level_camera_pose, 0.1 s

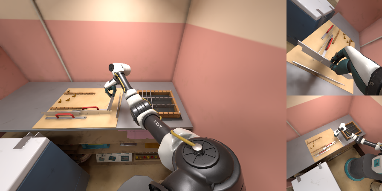R -221 485 584, 0 100 0, -100 0 -3, 0, tips 15 39 124, 23 53 126, 6 53 125, -10 42 58, -22 41 52. Base. Head -45 38. Camera 630, 1 64 77, 100 -2 0
R445621396500600500400500497000t500500500i500500500m500500500r500500500l500500500 B500500500 E500500

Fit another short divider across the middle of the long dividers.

R455621398499600500400499497000t501506498i499496499m501498499
